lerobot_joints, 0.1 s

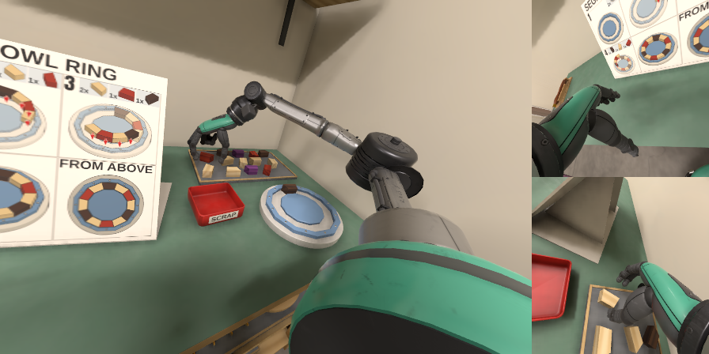R joints -33 110 57 81 125 -66 -39, 597 -383 69, 0 0 -100, 72 70 0, 56, tips 15 11 124, 24 82 125, 6 82 125, -10 40 66, -21 39 59. L joints 94 50 -40 137 72 -116 69, 433 148 124, 0 0 -100, -100 0 0, 96, tips 15 12 123, 21 -106 124, 4 -106 125, -13 -107 122, -28 -104 102. Torso joints 111. Base. Head -52 18. Camera 200 -74 314, 45 -75 -48, -75 -61 25
{"right_j1.pos": -32.8, "right_j2.pos": 110.3, "right_j3.pos": 56.9, "right_j4.pos": 81.3, "right_j5.pos": 124.7, "right_j6.pos": -66.2, "right_j7.pos": -39.3, "right_grip.pos": 58, "right_thumb_x.pos": 14.9, "right_thumb_y.pos": 11.0, "right_thumb_z.pos": 124.4, "right_index_x.pos": 24.1, "right_index_y.pos": 82.1, "right_index_z.pos": 125.4, "right_middle_x.pos": 6.4, "right_middle_y.pos": 82.2, "right_middle_z.pos": 125.4, "right_ring_x.pos": -9.5, "right_ring_y.pos": 40.2, "right_ring_z.pos": 65.7, "right_little_x.pos": -21.4, "right_little_y.pos": 39.3, "right_little_z.pos": 59.2, "left_j1.pos": 93.9, "left_j2.pos": 50.0, "left_j3.pos": -39.9, "left_j4.pos": 137.0, "left_j5.pos": 72.1, "left_j6.pos": -115.5, "left_j7.pos": 68.9, "left_grip.pos": 100, "left_thumb_x.pos": 15.1, "left_thumb_y.pos": 12.0, "left_thumb_z.pos": 123.1, "left_index_x.pos": 21.1, "left_index_y.pos": -105.7, "left_index_z.pos": 124.2, "left_middle_x.pos": 4.0, "left_middle_y.pos": -106.2, "left_middle_z.pos": 125.3, "left_ring_x.pos": -12.5, "left_ring_y.pos": -106.9, "left_ring_z.pos": 121.5, "left_little_x.pos": -28.1, "left_little_y.pos": -104.4, "left_little_z.pos": 102.2, "t1.pos": 111.2, "forward.pos": 0.0, "left.pos": 0.0, "turn_left.pos": 0.0, "pan.pos": -52.3, "tilt.pos": 18.1}

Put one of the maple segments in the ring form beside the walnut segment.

{"right_j1.pos": -33.2, "right_j2.pos": 108.7, "right_j3.pos": 56.2, "right_j4.pos": 83.1, "right_j5.pos": 124.2, "right_j6.pos": -65.1, "right_j7.pos": -40.1, "right_grip.pos": 40, "right_thumb_x.pos": 14.9, "right_thumb_y.pos": 21.7, "right_thumb_z.pos": 124.4, "right_index_x.pos": 24.1, "right_index_y.pos": 71.4, "right_index_z.pos": 125.4, "right_middle_x.pos": 6.4, "right_middle_y.pos": 71.5, "right_middle_z.pos": 125.4, "right_ring_x.pos": -9.5, "right_ring_y.pos": 40.2, "right_ring_z.pos": 65.8, "right_little_x.pos": -20.8, "right_little_y.pos": 39.4, "right_little_z.pos": 58.7, "left_j1.pos": 93.9, "left_j2.pos": 50.0, "left_j3.pos": -39.9, "left_j4.pos": 137.0, "left_j5.pos": 72.1, "left_j6.pos": -115.5, "left_j7.pos": 68.9, "left_grip.pos": 100, "left_thumb_x.pos": 15.1, "left_thumb_y.pos": 12.0, "left_thumb_z.pos": 123.1, "left_index_x.pos": 21.1, "left_index_y.pos": -105.7, "left_index_z.pos": 124.2, "left_middle_x.pos": 4.0, "left_middle_y.pos": -106.2, "left_middle_z.pos": 125.3, "left_ring_x.pos": -12.5, "left_ring_y.pos": -106.9, "left_ring_z.pos": 121.5, "left_little_x.pos": -28.1, "left_little_y.pos": -104.4, "left_little_z.pos": 102.2, "t1.pos": 111.1, "forward.pos": 0.0, "left.pos": 0.0, "turn_left.pos": 0.0, "pan.pos": -52.3, "tilt.pos": 18.1}
